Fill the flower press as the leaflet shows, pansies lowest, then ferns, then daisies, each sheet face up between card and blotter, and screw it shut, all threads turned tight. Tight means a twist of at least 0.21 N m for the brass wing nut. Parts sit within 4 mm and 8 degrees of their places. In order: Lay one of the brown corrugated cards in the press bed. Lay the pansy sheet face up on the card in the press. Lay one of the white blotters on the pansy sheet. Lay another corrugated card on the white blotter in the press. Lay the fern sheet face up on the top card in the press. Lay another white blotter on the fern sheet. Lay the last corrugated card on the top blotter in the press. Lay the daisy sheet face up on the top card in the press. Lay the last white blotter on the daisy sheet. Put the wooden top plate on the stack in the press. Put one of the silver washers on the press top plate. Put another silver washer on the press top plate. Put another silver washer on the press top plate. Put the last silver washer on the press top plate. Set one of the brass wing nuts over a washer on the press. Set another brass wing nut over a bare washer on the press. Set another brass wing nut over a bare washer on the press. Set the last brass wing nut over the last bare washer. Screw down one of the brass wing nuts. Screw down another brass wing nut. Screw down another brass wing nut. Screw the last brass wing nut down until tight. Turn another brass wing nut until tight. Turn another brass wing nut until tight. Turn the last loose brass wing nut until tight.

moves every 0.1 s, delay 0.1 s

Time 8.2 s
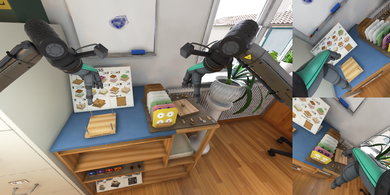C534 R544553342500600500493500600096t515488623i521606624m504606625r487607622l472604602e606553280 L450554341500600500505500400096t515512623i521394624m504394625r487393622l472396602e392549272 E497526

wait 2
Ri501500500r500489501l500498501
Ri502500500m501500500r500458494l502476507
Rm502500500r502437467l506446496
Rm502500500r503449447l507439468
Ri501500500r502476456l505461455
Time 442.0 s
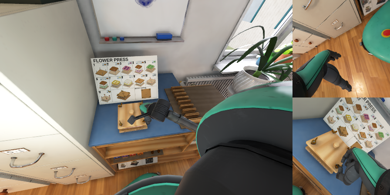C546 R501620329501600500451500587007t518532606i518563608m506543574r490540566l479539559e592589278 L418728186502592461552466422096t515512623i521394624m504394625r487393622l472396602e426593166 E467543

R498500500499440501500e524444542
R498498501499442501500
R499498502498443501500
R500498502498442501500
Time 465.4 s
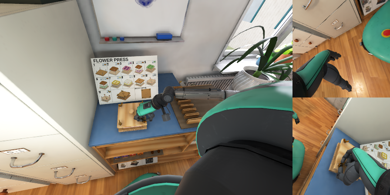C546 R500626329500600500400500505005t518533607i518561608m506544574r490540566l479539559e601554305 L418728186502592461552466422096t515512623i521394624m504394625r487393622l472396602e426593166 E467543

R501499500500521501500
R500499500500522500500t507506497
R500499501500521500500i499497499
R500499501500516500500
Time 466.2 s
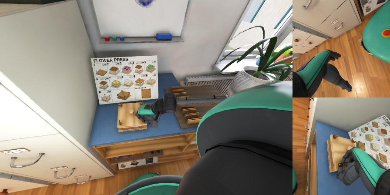C546 R500626329499600500412499548006t518532607i518561608m506544574r490540566l479539559e603554303 L418728186502592462552466422096t515512623i521394624m504394625r487393622l472396602e426593166 E467543

hold
hold
hold
Rt504506497
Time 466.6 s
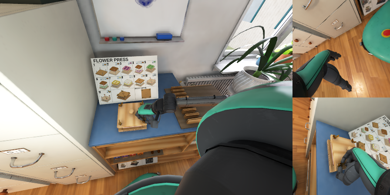C546 R500626329499600500411499546005t519532607i518561608m506544574r490540566l479539559e603554303 L418728186502592461552466422096t515512623i521394624m504394625r487393622l472396602e426593166 E467543

hold
hold
Rt503506497
hold
hold
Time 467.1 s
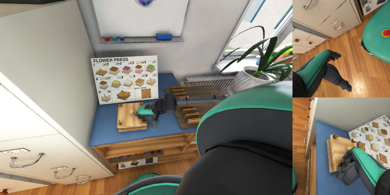C546 R500626329499600500411499546005t519532607i518561608m506544574r490540566l479539559e603554303 L418728186502592461552466422096t515512623i521394624m504394625r487393622l472396602e426593166 E467543

hold
Rt502505497
Ri500497498
R500500500500503500500
R500500500500508500500t501505497
R500501500500512500500
R500501500500513500500
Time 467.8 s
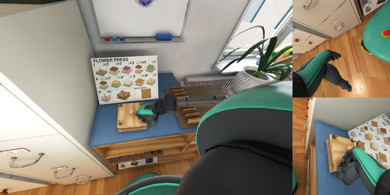C546 R500626329499600500414499550005t519532606i518561608m506544574r490540566l479539559e603555303 L418728186502592461552466422096t515512623i521394624m504394625r487393622l472396602e426593166 E467543

R500502500500513500500
R500503501500513500500t502503499i500497499
R500503501500511499500t502504499m500500499r500500499
Rt502506498i501494498m500500497r500500497l500500497
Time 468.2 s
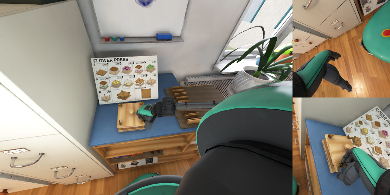C546 R500626329499600500424499565006t516532606i518562607m506544574r490540566l479539559e603559301 L418728186502592462552466422096t515512623i521394624m504394625r487393622l472396602e426593166 E467543

Rt503509496i501492496
R501503501500501500500m500500497r500500497
Ri501493497m500500497r500500497l500500498
Rm500500497l501500498
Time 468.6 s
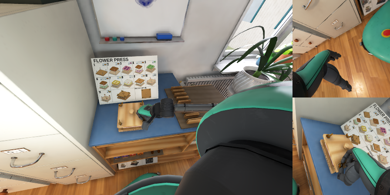C546 R500626329499600500427499568005t514532606i518560606m507544571r491540563l479540557e602562300 L418728186502592462552466422096t515512623i521394624m504394625r487393622l472396602e427593166 E467543

Rm500500497r500500497l501501498
Rm500500497r500500497l500501498
hold
Rm500500497r499501498l500500498
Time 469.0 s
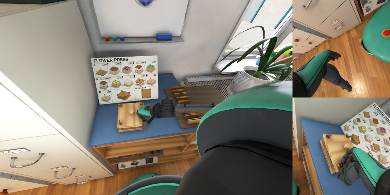C546 R500626329499600500427499568004t514533606i518561606m507544567r491540560l479540554e602562300 L418728186502592462552466422096t515512623i521394624m504394625r487393622l472396602e427593166 E467543

Rt504507497i501494498m500500497l500501498
Rr500501498
Rm500501498r500501499
R502502500500503500500i501495498r500501499
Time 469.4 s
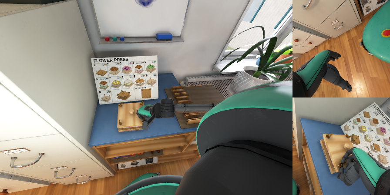C546 R500626329499600500427499568004t514533606i518560607m507544564r490541557l478541552e602562300 L418728186502592462552466422096t515512623i521394624m504394625r487393622l472396602e427593166 E467543

R502502500500507500500r500502499l500500499
R502502500500511499500
R502502500500513499500
R502502500500514500500
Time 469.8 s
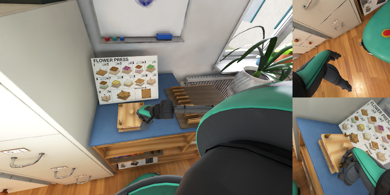C546 R500626329499600500433499574005t513533606i519561607m507545563r490542556l478542551e602564299 L418728186502592462552466422096t515512623i521394624m504394625r487393622l472396602e427593166 E467543

R502503500500514500500
R502503500500511499500
R502503501499507499500
Ri500493498
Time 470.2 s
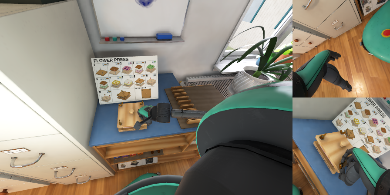C546 R500626328499600500446499584005t511534606i519561606m507545563r490543556l478541551e600571297 L418728186502592462552466422096t515512623i521394624m504394625r487393622l472396602e427593166 E467543

Rt507507497
hold
hold
R503503500500506500500
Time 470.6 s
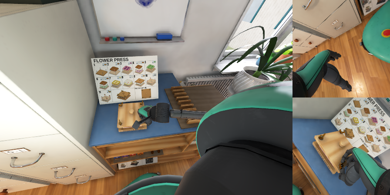C546 R500626329499600500448500585004t510534606i519561606m507545563r490543556l478541551e599571296 L418728186502592462552466422096t515512623i521394624m504394625r487393622l472396602e427593166 E467543

R503503500500511500500
R503503500500514499500
R503503500500514499500t509506498i500495499
R503503500500514499500t509505498
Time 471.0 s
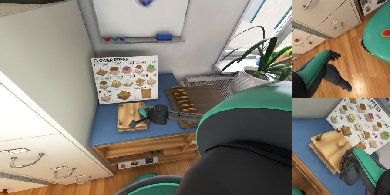C546 R500626328499600500459499591004t509534606i519560606m507545563r490543556l478541551e597575295 L418728186502592462552466422096t515512623i521394624m504394625r487393622l472396602e427593166 E467543

R503503500499513499500
R503503500499510499500
Rt510504499i499497500
R500500501500497500500
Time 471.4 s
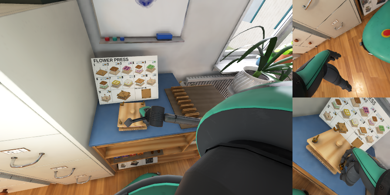C546 R500626328499600500471500596003t507534606i520559606m507545563r490543556l478541551e594581293 L418728186502592462552466422096t515512623i521394624m504394625r487393622l472396602e427593166 E467543

hold
Ri499497499
hold
hold
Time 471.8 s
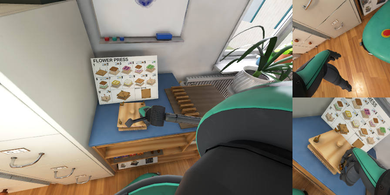C546 R500626328498600500467500594003t508534606i519559607m507545563r490543556l478541551e594580293 L418728186502592462552466422096t515512623i521394624m504394625r487393622l472396602e426593166 E467543

Rt510504498i499498499l500500501
R501501500500502500500t510503499i499499500m500500502r499500502l501500502
Rt510502499m500499503r499499503l501499503
Rt510501499i499500500m500499504r500499504l501499503
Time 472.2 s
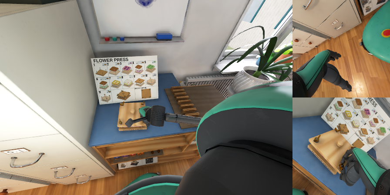C546 R500626328498600500467500594004t507534606i519559607m507545564r490543557l478541552e595580293 L418728186502592462552466422096t515512623i521394624m504394625r487393622l472396602e426593166 E467543

R501501501500505500500m500499504r500499504l500499503
R501500500500509500500t510501500m500500504r500499503l500499503
R501500500500511499500i499500501m500500504r500499503
R501500500500511499500t511500500l501499502
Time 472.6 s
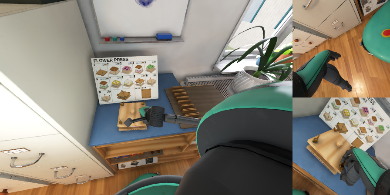C546 R500626328498600500473500596003t507534606i519560607m507544569r490541562l478540556e594581292 L418728186502592462552466422096t515512623i521394624m504394625r487393622l472396602e427593166 E467543

R501500501500509500500m500500502r500500502
R501501501500507500500m500500502
R501500500500498500500r500500501l500500501
hold
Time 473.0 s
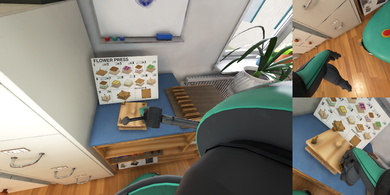C546 R500626328498600500481500598003t506533606i519559607m507544572r490541564l479539557e591584291 L418728186502592462552466422096t515512623i521394624m504394625r487393622l472396602e427593166 E467543

hold
hold
hold
Ri499501500
Rr500500501
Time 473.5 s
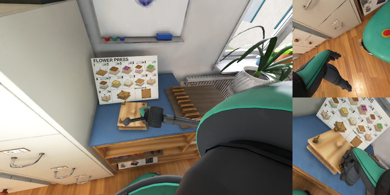C546 R500626328498600500476500597003t507533607i519559607m507544572r490541564l479539558e592583291 L418728186502592462552466422096t515512623i521394624m504394625r487393622l472396602e427593166 E467543

hold
hold
hold
Rm500500501
hold
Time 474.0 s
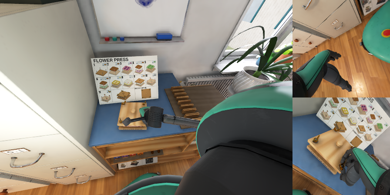C546 R500626328498600500476500597003t507533606i519559607m507544572r490541565l479539558e592583291 L418728186502592462552466422096t515512623i521394624m504394625r487393622l472396602e427593166 E467543

hold
R500500501500506500500
R500500500500509500500
R500500500500511500500
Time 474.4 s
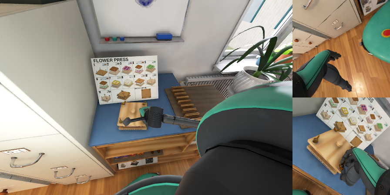C546 R500626328498600499478500598003t507533606i519559607m507544573r490541565l479539558e592584291 L418728186502592462552466422096t515512623i521394624m504394625r487393622l472396602e427593166 E467543

R500500500500499500500
hold
hold
hold
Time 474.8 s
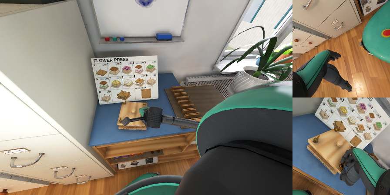C546 R500626328498600499479500598003t507533606i519559607m507544573r490541565l479539558e591584291 L418728186502592462552466422096t515512623i521394624m504394625r487393622l472396602e427593166 E467543

hold
hold
hold
hold
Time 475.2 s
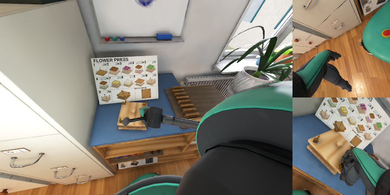C546 R500626328498600499479500598003t507533606i519559607m507544573r490541565l479539558e591584291 L418728186502592462552466422096t515512623i521394624m504394625r487393622l472396602e427593166 E467543

hold
hold
hold
hold
hold
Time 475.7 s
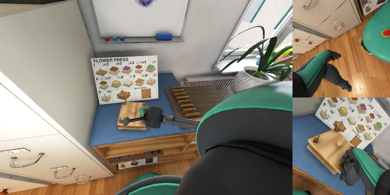C546 R500626328498600499479500598003t507533606i519559607m507544573r490541565l479539558e591584291 L418728186502592462552466422096t515512623i521394624m504394625r487393622l472396602e427593166 E467543

R501500501500506500500
R501500501500509500500
R501500501500511500500
R500500500500500500500
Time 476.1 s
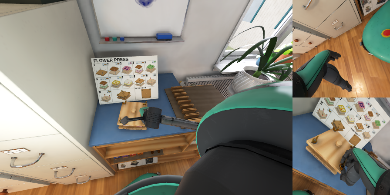C546 R500626328498600499485500599003t506534606i520559607m507544573r490541565l479539558e590586290 L418728186502592462552466422096t515512623i521394624m504394625r487393622l472396602e427593166 E467543

hold
hold
hold
hold
hold
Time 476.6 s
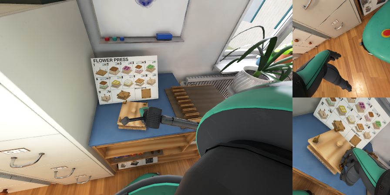C546 R499626328498600499482500598003t507533606i519559607m507544573r490541565l479539558e590585290 L418728186502592462552466422096t515512623i521394624m504394625r487393622l472396602e426593166 E467543

hold
hold
hold
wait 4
R501500500500505500500
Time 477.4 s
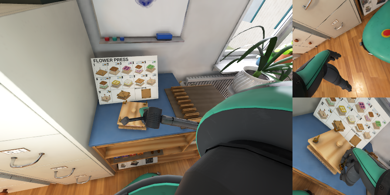C546 R499626328497600499482500598003t507533606i519559607m507544573r490541565l479539558e590585290 L418728186502592462552466422096t515512623i521394624m504394625r487393622l472396602e426593166 E467543

R501500500500509500500
R501500500500511500500
R500500500500500500500
hold
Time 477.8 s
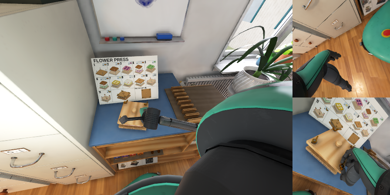C546 R500626327497600499490500599003t507534606i520559607m507544573r490541565l479539558e589588289 L418728186502592462552466422096t515512623i521394624m504394625r487393622l472396602e427593166 E467543

hold
hold
hold
R501500501500502500500
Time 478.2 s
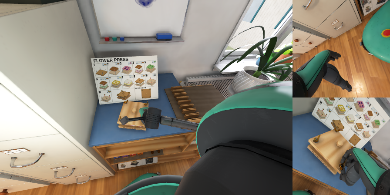C546 R499626327497600499485500599003t508533606i519559607m507544573r490541565l479539558e590586290 L418728186502592462552466422096t515512623i521394624m504394625r487393622l472396602e427593166 E467543

R501500500500505500500
R501500500500508500500
R501500500500511500500
R500500500500498500500
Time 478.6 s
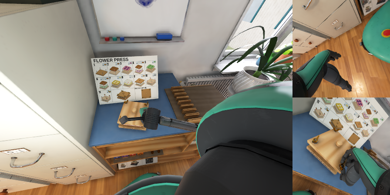C546 R499626327497600499490501600003t507533606i520559607m507544573r490541565l479539558e589587289 L418728186502592461552466422096t515512623i521394624m504394625r487393622l472396602e427593166 E467543

R500500500500495500500
hold
hold
hold
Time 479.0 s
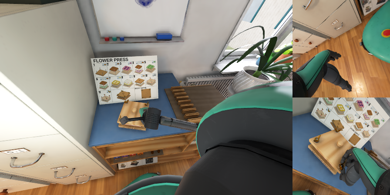C546 R499626327497600499486501599003t508533607i519559607m507544573r490541565l479539558e589587289 L418728186502592462552466422096t515512623i521394624m504394625r487393622l472396602e426593166 E467543

hold
Rm500500499
hold
hold
hold
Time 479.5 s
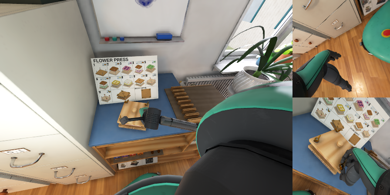C546 R499626327497600499486500599003t508533607i519559607m507544573r490541565l479539558e589587289 L418728186502592462552466422096t515512623i521394624m504394625r487393622l472396602e426593166 E467543

hold
R501500501500505500500
R501500500500508500500
R500500500500510499500
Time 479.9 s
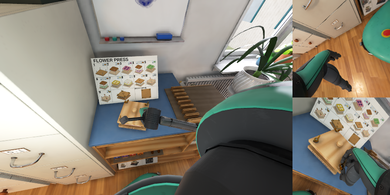C546 R499626327496600499489501599003t508533606i519559607m507544572r490541565l479539558e589587289 L418728186502592462552466422096t515512623i521394624m504394625r487393622l472396602e427593166 E467543

R500500500500500500500
hold
hold
hold
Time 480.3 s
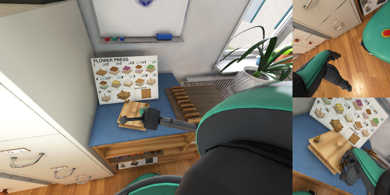C546 R499626327496600499489500599003t508533607i519559607m507544572r490541565l479539558e588588288 L418728186502592462552466422096t515512623i521394624m504394625r487393622l472396602e427593166 E467543

hold
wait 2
R501500502500483500500i499501501
R501500502501464500500t509499500i499502501m500500501l500500501
R501500502501455501500t508497500i499505501r500500501
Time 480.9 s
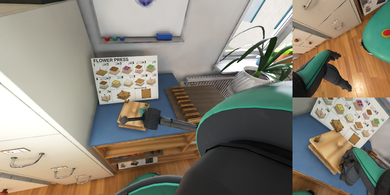C546 R499626327496600499481501598004t509533607i519559607m507544572r490541565l479539558e591586289 L418728186502592462552466422096t515512623i521394624m504394625r487393622l472396602e427593166 E467543

R500498502501456501500t505496501m500500502e528441525
R499493502501466501500t504497501i499504501
R498486501501478501500t502498499i499502500
R499483500500490501500t501500499
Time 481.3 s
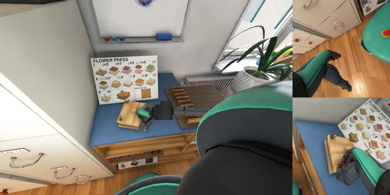C546 R499625328497600499431498572010t517529608i518564608m507544574r490541566l478539559e602564298 L418728186502592461552466422096t515512623i521394624m504394625r487393622l472396602e426593166 E467543

R500484499
R500490500
hold
R500499500500499500500
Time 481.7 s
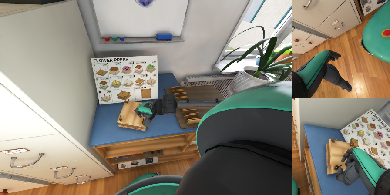C546 R499620328496600499425498566010t518529607i517565608m507544574r490541566l478539559e603557301 L418728186502592462552466422096t515512623i521394624m504394625r487393622l472396602e426593166 E467543

R500500500
hold
hold
R500499502500496500500t500503500i500498500
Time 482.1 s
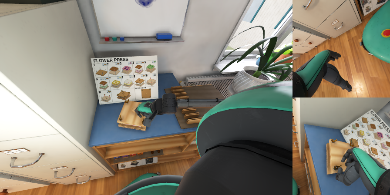C546 R499620328496600499424498565010t518529607i517565608m507544574r490541566l478539559e603557301 L418728186502592462552466422096t515512623i521394624m504394625r487393622l472396602e427593166 E467543

R501499505500490500500t500503499i501497499m500500499
R501500507500484499500t500502500i500498500m499500500
R501500508499481499500t500500499
R501499509500480499500t500504498i500496498m500500498r500500498l501500499
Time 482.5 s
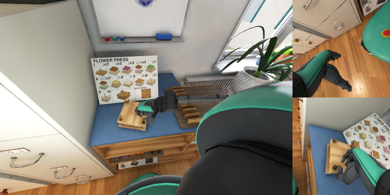C546 R500620329497600499417498555007t518532606i518563607m506544574r490541566l478539559e604553303 L418728186502592462552466422096t515512623i521394624m504394625r487393622l472396602e426593166 E467543

R501498510500480500500t500501500i500499500m501500500r500499500l501500500
R501499510500480500500t500502500i501497499m500500499
R501499510500479499500t500499501i500500501m500500502r500500501l500500501
R502500509500479499500t500501500i500498500m500500501
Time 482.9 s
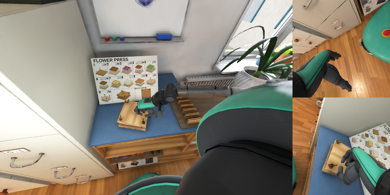C546 R500619333498600499405499530004t518534606i518561607m507543573r490540565l479539559e603551305 L418728186502592461552466422096t515512623i521394624m504394625r487393622l472396602e426593166 E467543

R501499509499479499500t500500501i500500501m500500501
R501499508499479499500
R501499508500479499500
R501500509500479499500
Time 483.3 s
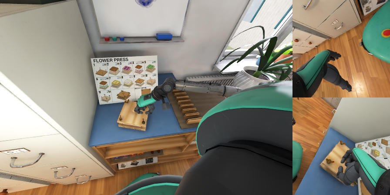C546 R500619337500600498400500501003t518534606i518560608m506543574r490540566l479539560e600556306 L418728186502592461552466422096t515512623i521394624m504394625r487393622l472396602e426593166 E467543

R501500509500479500500
R501499509500479500500
R502499509500480499500
R501499509500480499500
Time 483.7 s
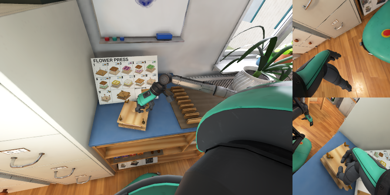C546 R501619340501600499404501471003t518534607i519560608m506543574r490540566l479539560e594563309 L418728186502592461552466422096t515512623i521394624m504394625r487393622l472396602e426593166 E467543

R501500509500479499500
R501499509500479499500
R501499508500480498500
R501499508500480498500
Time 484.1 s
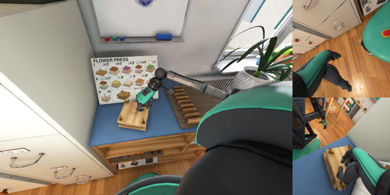C546 R501619344502600500417502445003t518534607i519560608m506543574r490540566l479539560e586568312 L418728186502592461552466422096t515512623i521394624m504394625r487393622l472396602e426593166 E467543

R501500508500479499500
R501499509500479499500
R501499509500480499500
R501499509500480499500
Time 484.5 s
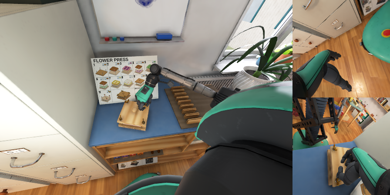C546 R502619348503600501436503423003t518534607i519560608m506543574r490540566l479539560e578570317 L418728186502592461552466422096t515512623i521394624m504394625r487393622l472396602e426593166 E467543

R501499509500480499500
R501499509500480499500
R501499509500480499500
R501499508500479499500e482490512
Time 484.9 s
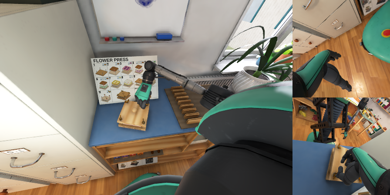C546 R502618352504600503460504408003t518534607i519560608m506543574r490540566l479539560e569570321 L418728186502592461552466422096t515512623i521394624m504394625r487393622l472396602e426593166 E467543

R501499508500479499500e484484514
R501499509500479499500e485481513
R501499509500480499500e485482512
R501499509500480499500e486482511
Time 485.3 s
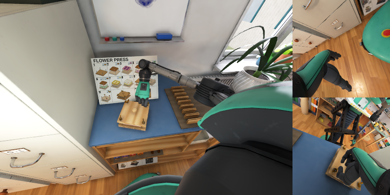C546 R503618355504600504489504401003t518534607i519560608m506543574r490540566l479539560e562565325 L418728186502592461552466422096t515512623i521394624m504394625r487393622l472396602e427593166 E467543

R501500508500480499500e487484509
R501504507500483499500e488487507
R501507506500488500500
R501506503500493500500
